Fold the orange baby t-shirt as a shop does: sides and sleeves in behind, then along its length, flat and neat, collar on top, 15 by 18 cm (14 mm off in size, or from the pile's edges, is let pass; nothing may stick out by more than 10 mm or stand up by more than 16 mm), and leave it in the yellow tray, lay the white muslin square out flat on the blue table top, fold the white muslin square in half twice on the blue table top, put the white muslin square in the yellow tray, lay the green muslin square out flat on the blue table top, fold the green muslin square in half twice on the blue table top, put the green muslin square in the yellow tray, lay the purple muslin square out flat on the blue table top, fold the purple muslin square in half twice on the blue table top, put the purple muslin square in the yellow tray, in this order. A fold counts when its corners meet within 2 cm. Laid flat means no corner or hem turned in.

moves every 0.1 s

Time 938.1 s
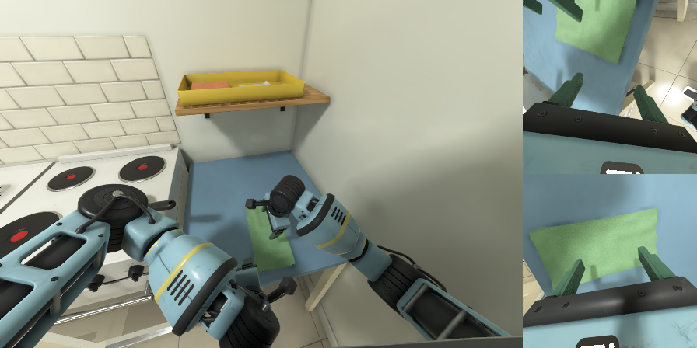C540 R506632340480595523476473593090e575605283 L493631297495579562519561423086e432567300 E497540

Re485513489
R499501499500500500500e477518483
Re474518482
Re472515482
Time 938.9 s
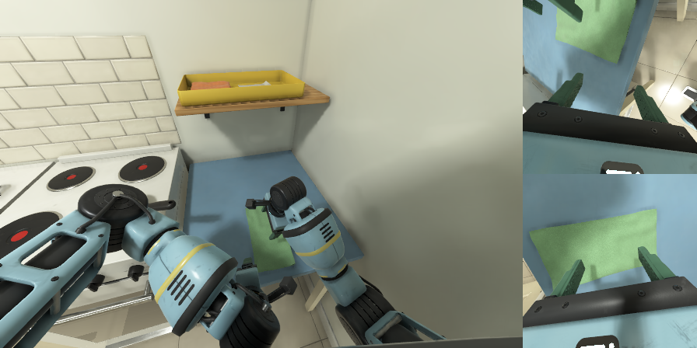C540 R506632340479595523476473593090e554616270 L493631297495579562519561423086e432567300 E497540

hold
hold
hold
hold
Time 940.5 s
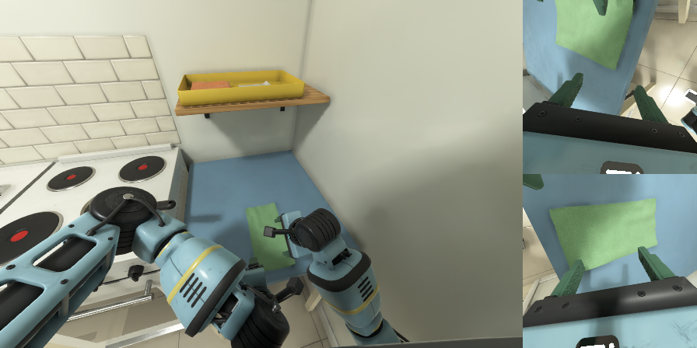C540 R517629325474586544479450584090e566626250 L497633298494577563519563425086e436568299 E497540

R511501478506500502500 L508506503e510501500
R512502475507500502500 L507507503501500500500
R512503474507500501500 L506508502
R512504473507500501500e519503459 L504510502501500500503
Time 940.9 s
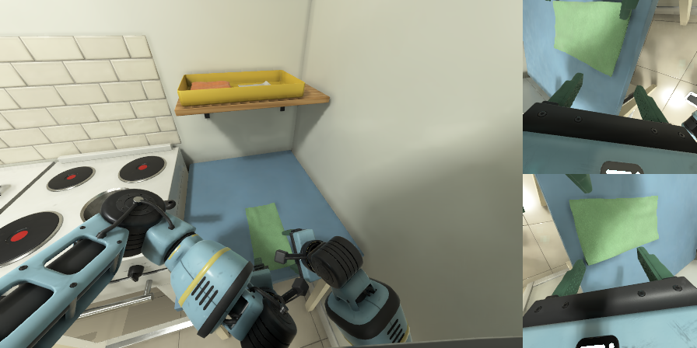C540 R521630316472581552480443579087e574629236 L500636299494576564519564426086e439570299 E497540

R511506476506500501500e517500460 L503511504
R509507480505500501500 L502512504500500500503
R506508488504500501500 L502514505
R503511494502500501500 L502515505
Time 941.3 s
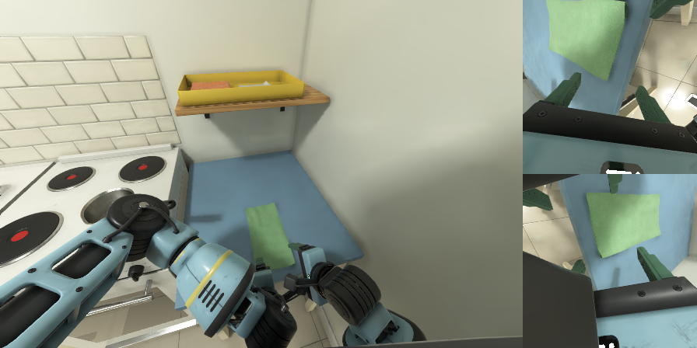C540 R525632307471576558481436575087e581628222 L501641301494576565519565426092e440572298 E497540

R501516498 L502515505
R501520500501500500503 L501515504501500500503
R500523501 L500515504
R500524501 L500514503
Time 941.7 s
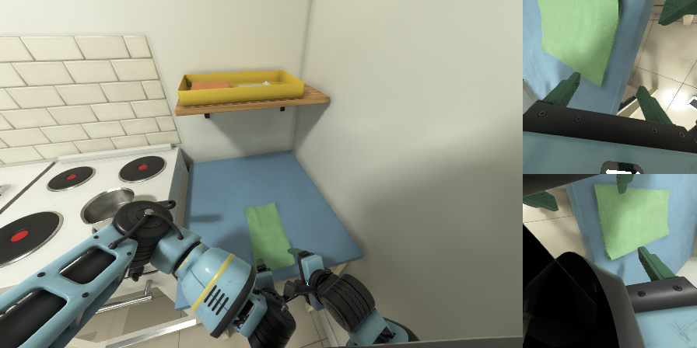C540 R525642307471575559481435574090e584627217 L501648303494575566519565427095e441576297 E497540

R500523502 L500513503
R500522502501500500500 L499512503501501500500e503504499
R500520502 L499511502502501500500e504503499
R500517501501500501500 L500510502502500501500
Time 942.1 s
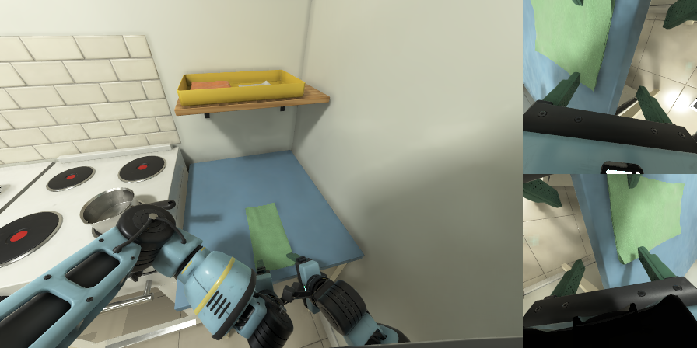C540 R525651308471575560481434573090e585627214 L501653304494574567518567428095e442578296 E497540

R499514502502500501500 L500509501502500501500
R499514501503500501500e498499492 L500508500502500500500
R499511501503500501500 L499506501502500500500
R500509501503500500500 L499505501
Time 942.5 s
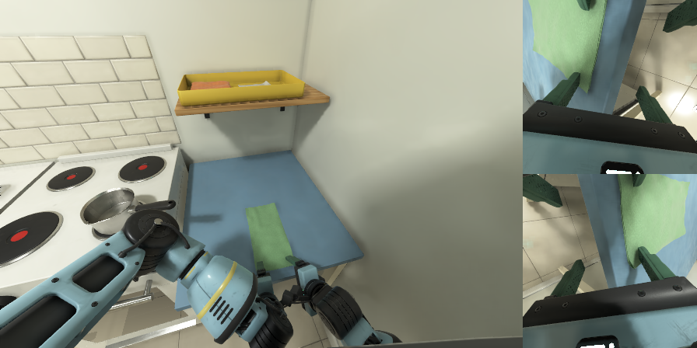C540 R525656309470572563482431570090e585627211 L501656305494572569518569430095e443580295 E497540

L500503501501500500500
R500502500 L500502500
R500502500
hold
R500502500499500500497 L500501500499500500496
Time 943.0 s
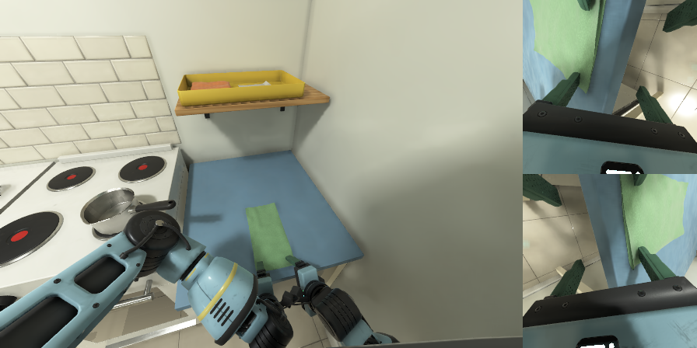C540 R525656309470571564482430569091e585626211 L501657305493571570518570431095e444581295 E497540

R500501499 L500501499500500500500
R501502498500500500493 L500501498500500501492
R501501497501500500500 L501500497501500501500
R502502496501500500492 L501501495501500500491
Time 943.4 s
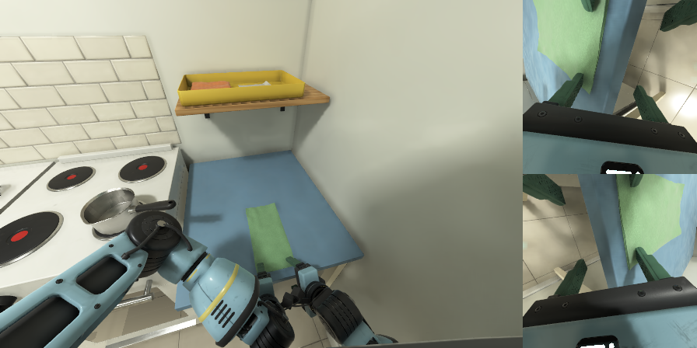C540 R525656309469569565483429568082e585626209 L501656305493570571517571432085e445581295 E497540

R501500496501500501500 L501500496501500500500
R501501495501500501489 L501501495501500500489
R502500495502500500500 L501500495502500501500
R502501494501500500488 L501501493501500501488
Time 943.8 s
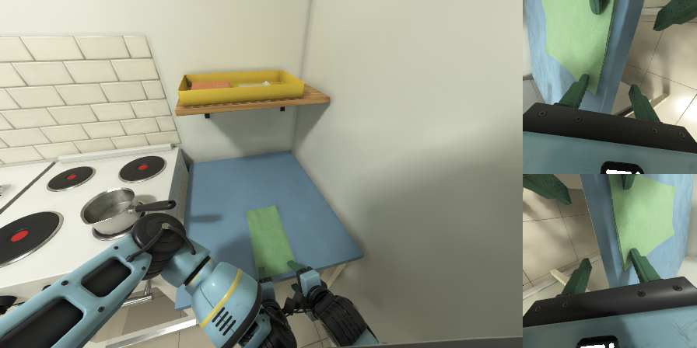C540 R525655308468566568483425564066e586625206 L502655303492566575516575436068e447582294 E497540

R502500495502500501500 L501499494501500501500
R502502494501500500489 L501501493501500500487
R502500495502500500500 L501499494502500500500
R502501494501500500489 L501501493501500501488
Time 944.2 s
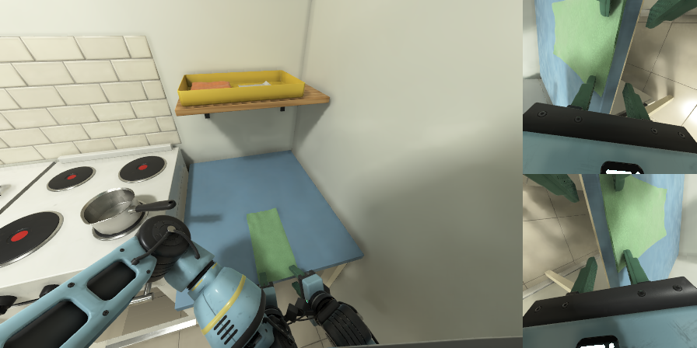C540 R526653306467561572484421560045e587624203 L502653301491562578516578440046e449583293 E497540

R502499495501501501500 L501499495501500501500
R502501495501501501491 L501501494501500500490
R501500496501500500500 L501499495501500500500
R501501495501500500494 L501500494500500500493
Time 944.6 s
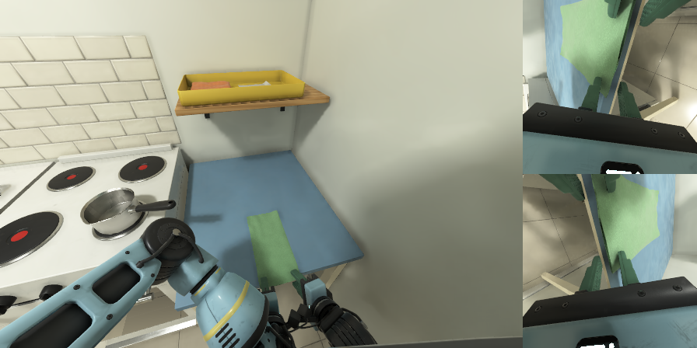C540 R526651304467558575485419557028e588623199 L502651299490558581515581444028e452584292 E497540

R501500496 L501500496500500500500
R501501497500500500500 L501501497500500500500
L500501498
hold
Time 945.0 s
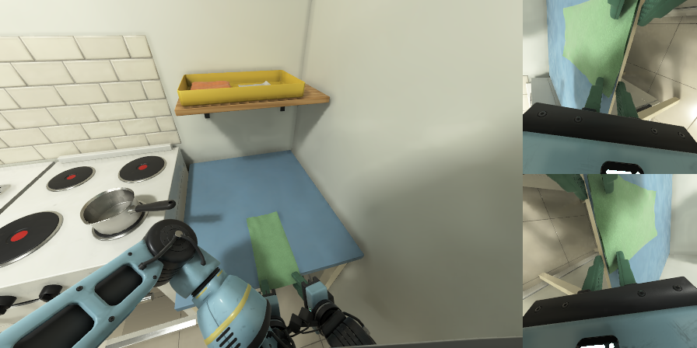C540 R527651303467556576486418555023e588622197 L503651298490557582514582445022e452584292 E497540

L500501499
hold
R501501499499500500495 L500501500500500500496
R500501500 L500500500
R500501500499500500492 L500501500499500500493
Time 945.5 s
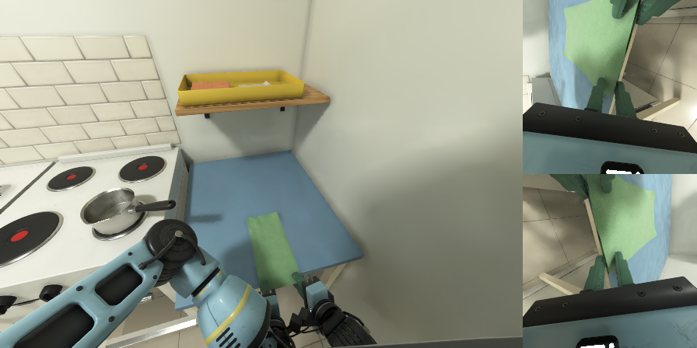C540 R526650303466556576486417555014e588622198 L503650299490556582514583446015e452584292 E497540

R500500501 L500500501
R500501501499500500495 L500500501498501500493
R500498503 L500499501
R500497503500500500497 L500500500499500500497
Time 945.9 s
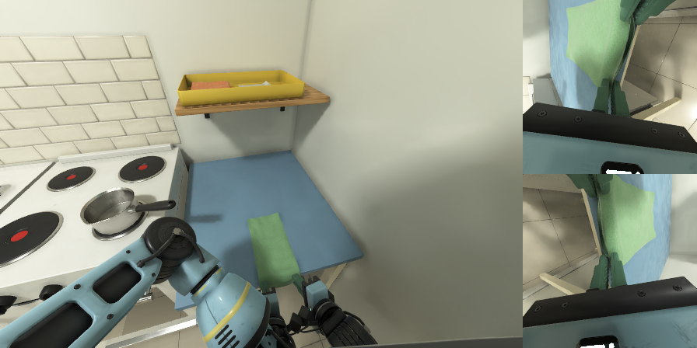C540 R527650303466557575486418555002e588622198 L503649299490556582514583445004e452583293 E497540

R499496503 L500499501
R499497502 L500501500e500496502
R500497502 L499500500
R500498501 L500499500
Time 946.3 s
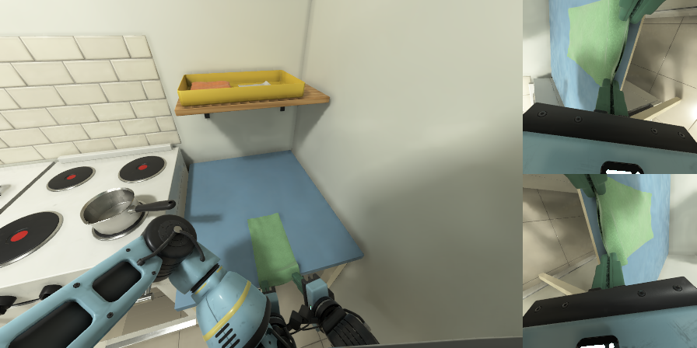C540 R526648304466556575486418555002e588622199 L502648299490557582514582445002e452582293 E497540

R500499500 L500499500499500500490
hold
hold
hold
R500496501499500500500 L500496501499500499500
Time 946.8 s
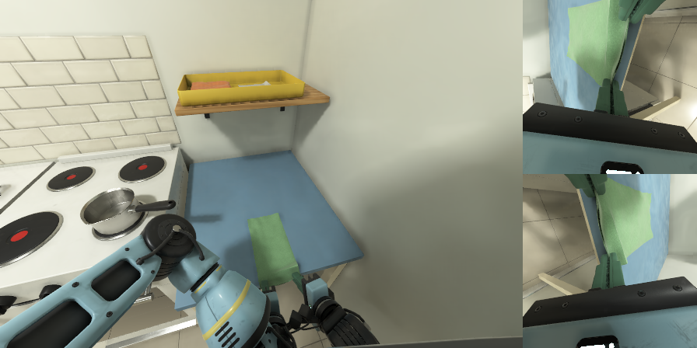C540 R526648304466556575486418555002e588622199 L502648299490557581514582444002e452582293 E497540

R500492502498500499500 L500492502
R499489503498500499500 L499490504498500499500
R499488504498500500500 L499489504497500500500
R499486505497500500500 L499487505497500500500
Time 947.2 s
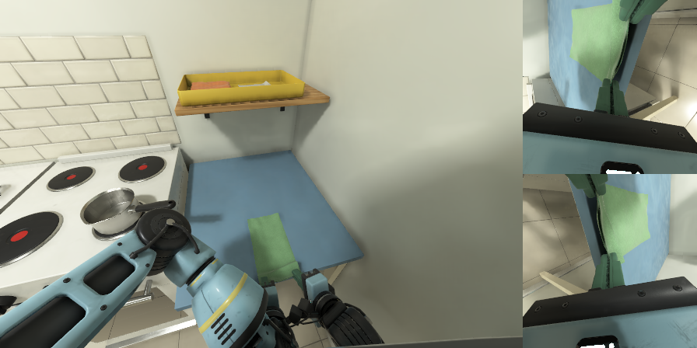C540 R526644305467559574485419557002e588623202 L502644300491560580515580442002e450579295 E497540

R499486506497500499500e493506513 L499486506496500499500
R498485508496500499500e491507516 L498486507495500499500
R498485509496500499500 L497485509495500498500
R497484512495500499500 L497485511494500498500
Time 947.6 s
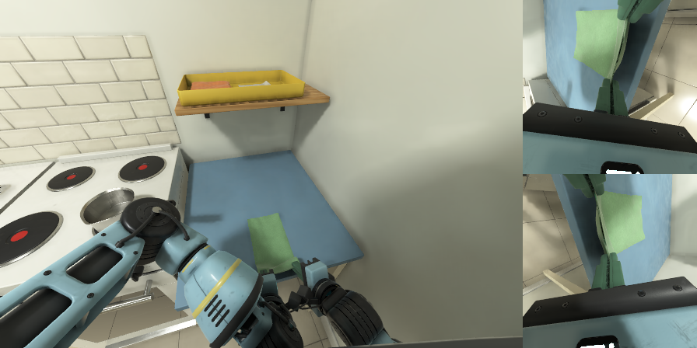C540 R526637308467563571484423562002e586626209 L501637303492565576516576437002e445573298 E497540

R497485513494500499500 L497485513493500498500
R496484516494501498500 L497485515492500498500e482481506
R496485518493501498500 L496485517491500498500
R495486519492500498500 L496486518491500498500
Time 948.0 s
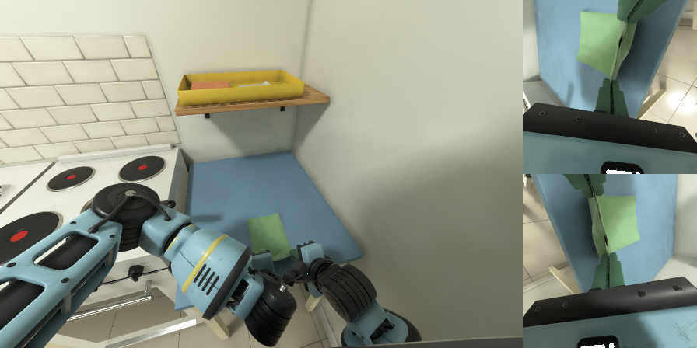C540 R524631313469569566483428567002e580629223 L500632309494572569518569430002e436566300 E497540

R495487520492500498500 L496488519490500498500
R495489521492500498500 L495490520490500498500
R495490523491500498500 L495490522490499497500
R494490524490500498500 L495491524490499497500
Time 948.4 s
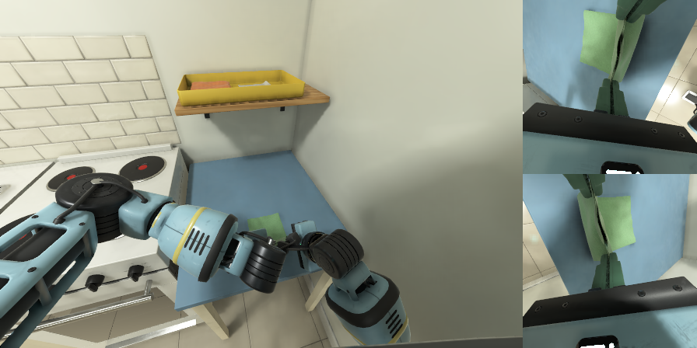C540 R522626324472578556481439577002e573628242 L498626318496583556520555419002e428560301 E497540

R494492525490500498500 L494492525489500498500
R495496524490500497500 L494495525489500498500
R495500524490500497500 L495499524489499498500e491493499
R494503524490500497500 L495503523489499498500
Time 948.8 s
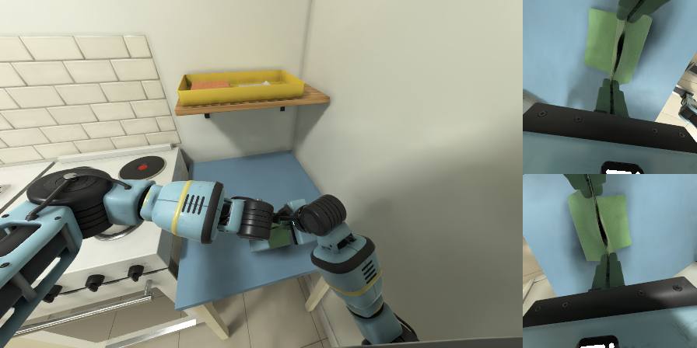C540 R520624333475586545479450584002e566623259 L496624327498590543522543412002e422557300 E497540

R494506524489500498500e483485529 L495506524489500498500
R495509523489500498500e484485527 L494510523489500498500
R494509522490500498500 L494510522490500498500
R495510520491500497500 L495510520491500498500
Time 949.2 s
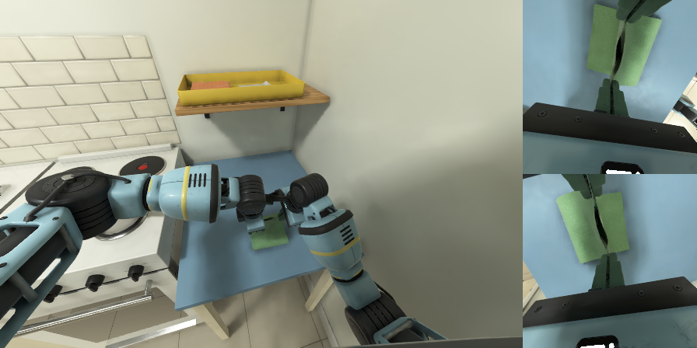C540 R517627343478593530477465591002e560617270 L494627337500596528524527407002e422559300 E497540

R496510519492500497500 L496511518492500498500
R496512517493500498500 L496513517493500498500
R496514516493500499500 L496515515493500498500
R497515514493500499500 L496515514494500498500
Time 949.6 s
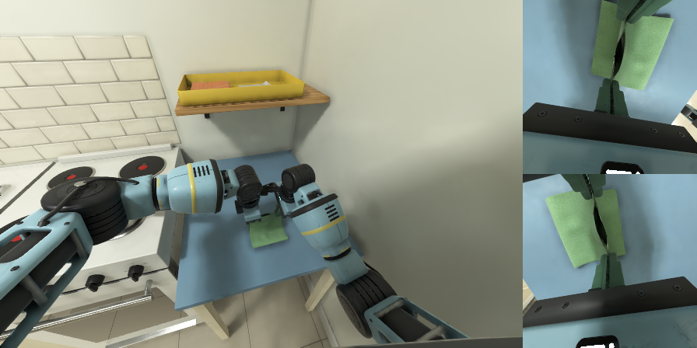C540 R515632351481596519476477594002e556610279 L492632345503599516524515404002e425563300 E497540

R498514513494500498500 L497514513495500499500
R498513511495500498500 L498513511496500499500
R498513509496500499500 L498513509496500499500
R498512508496500499500 L498513508497500499500
